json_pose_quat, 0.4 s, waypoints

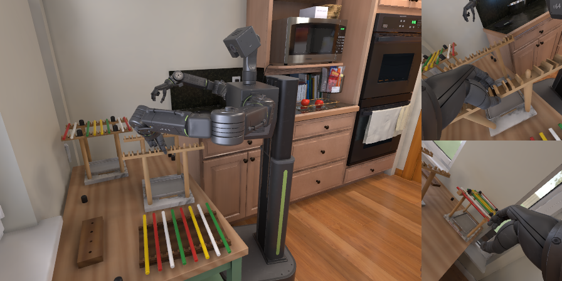R 490 -426 345, 33 19 -93, 80 46 38, 37, tips 12 14 105, 20 64 105, 5 64 106, -8 33 55, -18 32 50. L 454 179 257, -33 -7 -94, -15 99 -2, 17, tips 12 -25 105, 19 -54 106, 5 -54 105, -9 -36 47, -18 -35 43. Base. Camera 416 1066 614, -16 -92 -35, -98 17 -2
{"right": {"position": [0.490, -0.426, 0.345], "rotation": [0.096, 0.493, 0.849, 0.166], "gripper": 0.037, "thumb": [0.012, 0.014, 0.105], "index": [0.020, 0.064, 0.105], "middle": [0.005, 0.064, 0.106], "ring": [-0.008, 0.033, 0.055], "little": [-0.018, 0.032, 0.050]}, "left": {"position": [0.454, 0.179, 0.257], "rotation": [0.171, 0.074, -0.982, 0.024], "gripper": 0.017, "thumb": [0.012, -0.025, 0.105], "index": [0.019, -0.054, 0.106], "middle": [0.005, -0.054, 0.105], "ring": [-0.009, -0.036, 0.047], "little": [-0.018, -0.035, 0.043]}, "base": [0.000, 0.000, 0.000]}

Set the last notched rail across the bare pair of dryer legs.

{"right": {"position": [0.471, -0.392, 0.252], "rotation": [0.049, 0.378, 0.918, 0.114], "little": [-0.018, 0.033, 0.049]}, "left": {"position": [0.454, 0.179, 0.258], "gripper": 0.022, "thumb": [0.012, -0.022, 0.105], "index": [0.019, -0.057, 0.106], "middle": [0.005, -0.057, 0.105], "ring": [-0.009, -0.035, 0.047], "little": [-0.018, -0.034, 0.043]}}
